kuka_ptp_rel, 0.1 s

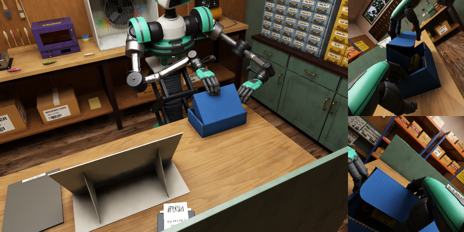R joints 56 22 -64 116 -7 -89 66, 536 7 952, 48 -1 -88, 88 0 48, 75, tips 15 1 124, 21 91 125, 4 90 125, -13 89 122, -27 88 109. L joints 49 43 -38 76 114 -66 -74, 566 161 871, 12 -45 -89, -20 86 -46, 57, tips 15 -11 125, 21 -83 125, 4 -83 125, -13 -83 122, -28 -85 109. Torso joints 230. Base. Camera 1452 -563 1584, -76 29 -58, 40 92 -6

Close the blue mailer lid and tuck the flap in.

R: PTP_REL {A1 -0.05, A2 0.06, A3 -0.01, A4 0.19, A5 -0.03, A6 -0.12, A7 0.01}
R: GRIP(81.9)
R: SET_thumb({thumb_x 0.0, thumb_y 5.9, thumb_z 0.7})
R: SET_middle({middle_x 0.0, middle_y 0.7, middle_z -1.1})
R: SET_ring({ring_x 0.0, ring_y 1.8, ring_z 0.0})
L: GRIP(53.5)
